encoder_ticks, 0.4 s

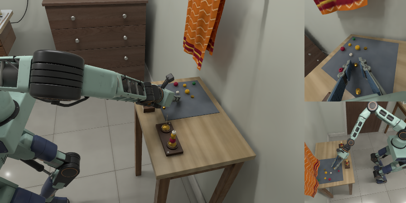R joints 38 69 53 104 -17 -7 126, 666 181 30, 56 59 -58, 73 -68 2, 27. Torso joints 301. Base. Camera 441 -561 653, 13 75 -65, 99 -13 5
2479,2833,2652,3234,1850,1970,3485,27,301,0,0,2048

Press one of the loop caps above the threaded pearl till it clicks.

2475,2839,2649,3231,1849,1966,3482,27,301,0,0,2048
